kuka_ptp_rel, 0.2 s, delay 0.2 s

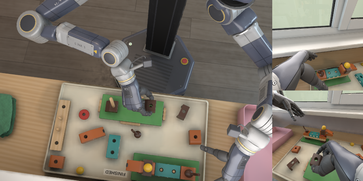R joints 29 73 -90 113 44 -57 91, 423 82 150, -12 57 -81, 98 20 -1, 25, tips 15 19 124, 16 72 125, 6 45 63, -10 42 56, -22 42 51. L joints 62 65 -52 93 65 -77 45, 573 301 241, 19 -54 -82, -94 -34 1, 96, tips 15 12 123, 21 -106 124, 4 -106 125, -13 -107 122, -28 -104 102. Torso joints 457. Base. Camera 645 103 1053, -27 -9 -96, -33 94 0

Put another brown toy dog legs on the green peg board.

R: PTP_REL {A1 0.17, A2 -0.72, A3 -0.62, A4 -0.21, A5 -0.83, A6 0.43, A7 -0.10}
R: GRIP(9.4)
